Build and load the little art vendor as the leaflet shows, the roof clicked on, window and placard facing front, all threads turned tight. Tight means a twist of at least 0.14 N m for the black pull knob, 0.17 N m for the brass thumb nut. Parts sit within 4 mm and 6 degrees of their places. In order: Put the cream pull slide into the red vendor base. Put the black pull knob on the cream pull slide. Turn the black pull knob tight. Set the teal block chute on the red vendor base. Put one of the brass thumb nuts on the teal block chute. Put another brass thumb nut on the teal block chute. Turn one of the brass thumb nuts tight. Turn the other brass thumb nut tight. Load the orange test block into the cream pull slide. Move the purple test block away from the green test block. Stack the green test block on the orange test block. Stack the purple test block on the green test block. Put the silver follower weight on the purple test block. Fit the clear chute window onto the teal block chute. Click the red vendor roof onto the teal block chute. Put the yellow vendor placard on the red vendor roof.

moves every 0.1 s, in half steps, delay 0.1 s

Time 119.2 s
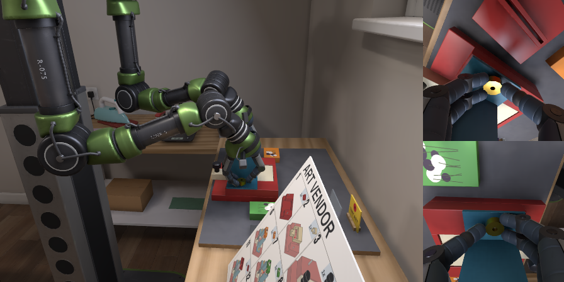C523 R517609432500597522400500499016t500483643i512515645m488516645e415570408 L523609475510597479591500542014t500517643i512486645m488486645e427570521

R494498499500590500500t500516492i500486494m500485494 L502498500500590500500t500486495i500511497m500513496
R492500501500610500500t500517493i500485494m500484494 L502498500500610498500i500511496m500512496
R494498501498596498500t500519492i500484494m500483494 L502498500500594498500i500512496m500513496
R496498500498560498500i500484494 L502498500498558496500t500484493i500513495m500514494
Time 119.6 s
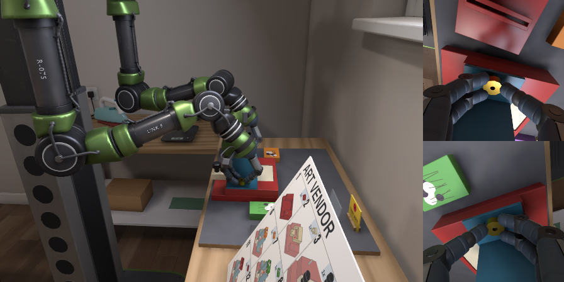C523 R517609432510597520412499547013t500484642i512514645m488514645e413570407 L523609475497597478600501494014t500517643i512486645m488486645e427570520

hold
R498500500500508500500t500517493i500485494m500485494 Lt500487495i500511496m500512495
Rt500514494i500487494m500486494
Rt500513495i500488495m500488495 L500500500500500500500t500488495
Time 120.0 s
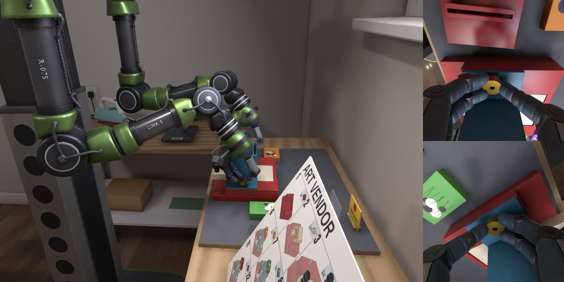C523 R516609432514597518422500562013t500485643i512514645m488515646e414570407 L523609475495597477597500477013t500516643i512486645m488486645e428570519

Rt500511496i500490496m500489496 Lt500489496i500510496m500511496
Rm500490496 Lm500510496
Rt500508497i500493497m500493497 Lt500492497i500507497m500508497
R498500500500498500500t500503499i500498499m500497499 L500498500500498500500t500497499i500502499m500503499
R498500500500490500500t500499500i500501500m500501500 L498500500500490500500t500501500i500499500m500499500
R500500500500460500500t500498500i500502500m500502500 L496500502502460500500t500502500i500498500m500498500
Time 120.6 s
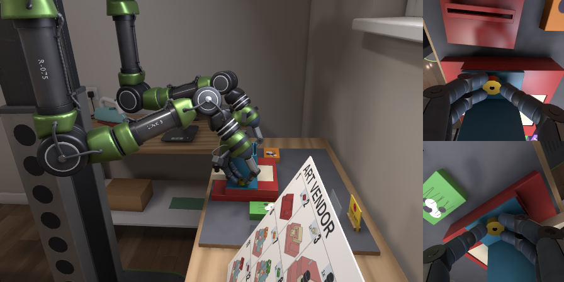C523 R516609432514597518421500561016t500483643i512515645m488516646e414570407 L523609475495597477598500478016t500517643i512484645m488484646e429570519

R500500500500426500500t500497500i500503500m500503500 L494500501502426500500t500503500i500498500m500498500
R502500500500402500500 L494500501500402500500i500498500
R502498500500398498500t500500501i500499500m500498500 L496498500500398498500t500500501i500501501m500502500
R504496500500424496500t500511497i500491497m500490497 L498498500500424498500t500488496i500510497m500511496
